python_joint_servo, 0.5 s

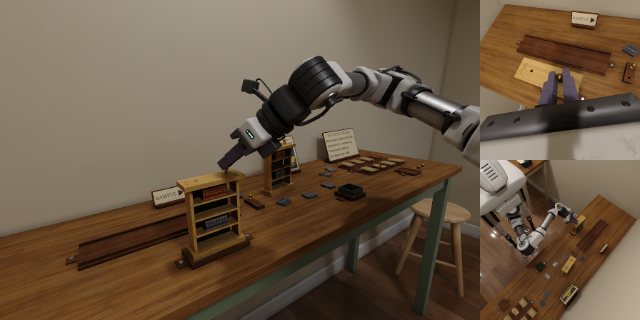R joints 29 109 -74 132 -115 78 81, 638 305 1017, 67 38 -64, 49 -87 0, 11. Torso joints 548. Base. Camera 222 537 1142, 82 -52 -25, -54 -84 -4
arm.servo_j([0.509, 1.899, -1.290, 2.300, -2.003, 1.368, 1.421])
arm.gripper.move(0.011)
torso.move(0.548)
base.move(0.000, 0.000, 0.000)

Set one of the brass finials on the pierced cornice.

arm.servo_j([0.508, 1.893, -1.303, 2.307, -2.017, 1.365, 1.428])
arm.gripper.move(0.000)
